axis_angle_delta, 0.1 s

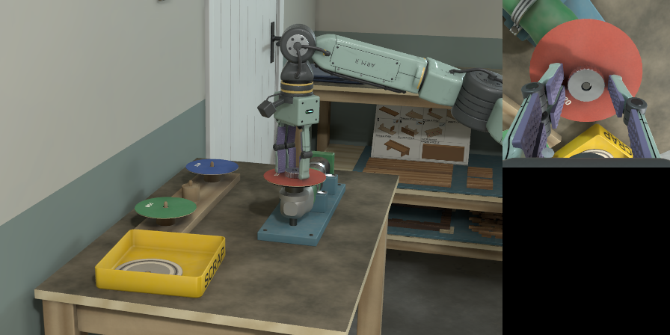R 843 -111 142, 0 0 -100, -85 53 0, 48. Base. Camera 291 1323 604, 39 -87 -29, -91 -41 1

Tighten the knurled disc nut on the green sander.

position: 0.0 0.0 0.0; rotation: -0.01 0.00 1.00 26.4
base: 0.0 0.0 0.0
